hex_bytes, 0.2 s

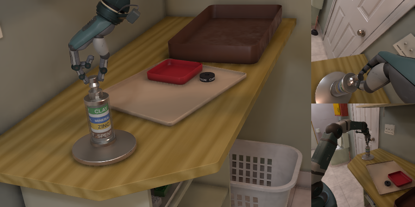R -180 376 985, 0 100 0, -99 0 -12, 8, tips 14 29 124, 17 60 126, 7 44 77. Base. Camera 565, -4 42 91, 100 10 0

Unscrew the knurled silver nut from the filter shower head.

800800800800800800FFF7E781C80780D7F8802800800800800800800
